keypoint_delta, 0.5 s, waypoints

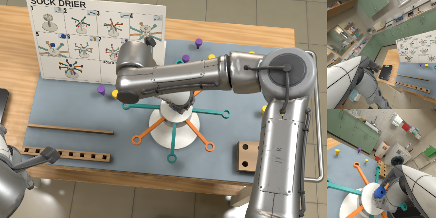R 44 955 376, 1 100 0, 94 -1 -35, 18, tips 14 25 134, 17 72 135, 7 48 73, -11 45 64. L -282 682 157, 0 100 0, 64 0 -77, 104, tips 9 10 133, 25 -112 135, 6 -113 135, -11 -113 131. Base. Camera 1165, 0 94 35, 100 -1 0

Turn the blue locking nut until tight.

R498501500528499506475500491t501513498i501489497m500501495r500501497 L500500500500500500500500500 B500500500
